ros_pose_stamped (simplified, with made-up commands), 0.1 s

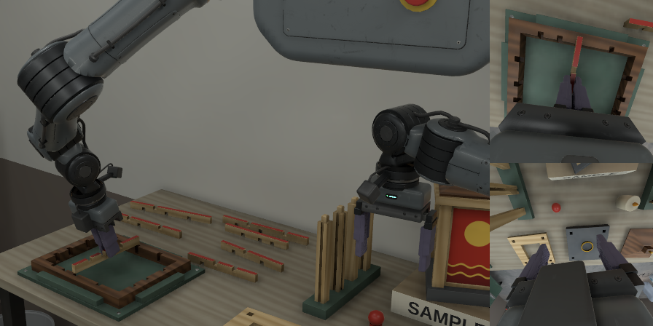R 121 16 178, 0 0 -100, 0 -100 0, 94. L 104 603 54, 30 -4 -95, -12 -99 0, 8. Base. Camera -860 -285 660, 82 48 -31, 51 -86 0
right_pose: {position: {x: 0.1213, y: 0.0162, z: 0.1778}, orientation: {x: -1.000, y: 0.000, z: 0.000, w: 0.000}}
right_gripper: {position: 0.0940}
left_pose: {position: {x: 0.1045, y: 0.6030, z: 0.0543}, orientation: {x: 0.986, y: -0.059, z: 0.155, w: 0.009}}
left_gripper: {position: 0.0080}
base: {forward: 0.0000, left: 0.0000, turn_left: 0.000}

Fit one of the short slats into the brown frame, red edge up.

left_pose: {position: {x: 0.1056, y: 0.6033, z: 0.0528}, orientation: {x: 0.986, y: -0.058, z: 0.155, w: 0.009}}
left_gripper: {position: 0.0000}
base: {forward: -0.0001, left: 0.0000, turn_left: 0.000}
